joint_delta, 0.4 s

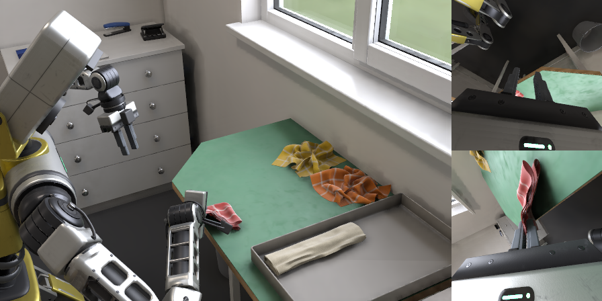R joints 39 51 -56 129 -131 45 107, 415 -45 58, 47 70 -54, -35 -41 -84, 5. L joints 108 80 -93 136 103 -83 2, 319 238 132, 13 -22 -97, 82 57 -2, 30. Torso joints 297. Base. Camera 26 -1078 875, 35 79 -50, 90 -44 -5

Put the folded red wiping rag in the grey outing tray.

R648447496466640668526498 L501500501499502499500500 T499
